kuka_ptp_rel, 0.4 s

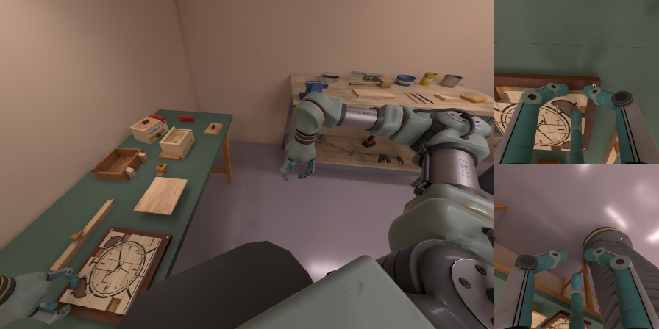R joints 94 68 -91 119 -124 111 37, 405 -346 171, 0 0 -100, -93 37 0, 39, tips 0 -25 146, 20 11 147, -30 17 147. L joints 70 80 -92 122 -128 84 110, 346 399 40, 2 -5 -100, -2 100 -5, 38, tips 0 21 147, 20 -11 146, -33 -19 147. Torso joints 349. Base. Camera 100 -32 607, 66 -28 -70, -39 -92 0

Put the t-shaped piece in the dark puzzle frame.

R: GRIP(38.3)
L: PTP_REL {A1 1.64, A2 0.82, A3 1.41, A4 0.99, A5 0.75, A6 3.08, A7 -1.52}
L: GRIP(38.3)
